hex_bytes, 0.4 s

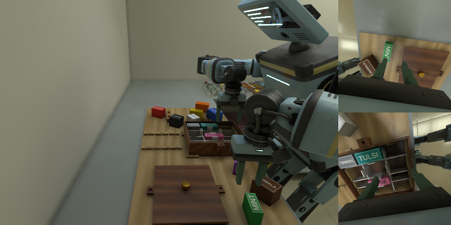R 277 384 844, 0 100 -1, 100 0 4, 87. L 215 368 425, -1 100 0, -100 -1 6, 40. Base. Camera 511, 1 39 92, 100 -2 0

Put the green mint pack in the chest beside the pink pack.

800800800800800800349800800800800800800A2A66F70C808
